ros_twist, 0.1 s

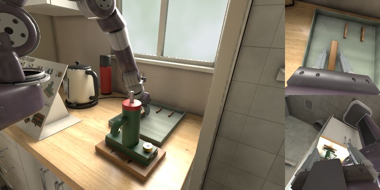R 342 -111 324, 3 43 -90, -80 -53 -28, 94. L 158 634 39, 1 51 -86, 100 -1 0, 38. Base. Camera 493 44 375, -47 81 -35, 85 52 6

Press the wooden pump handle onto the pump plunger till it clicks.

right_twist: {linear: {x: 0.000, y: 0.000, z: 0.000}, angular: {x: 0.00, y: 0.00, z: 0.00}}
right_gripper: {position: 0.094}
left_twist: {linear: {x: 0.000, y: 0.000, z: 0.000}, angular: {x: 0.00, y: 0.00, z: 0.00}}
left_gripper: {position: 0.000}
cmd_vel: {linear: {x: 0.000, y: 0.000}, angular: {z: 0.00}}
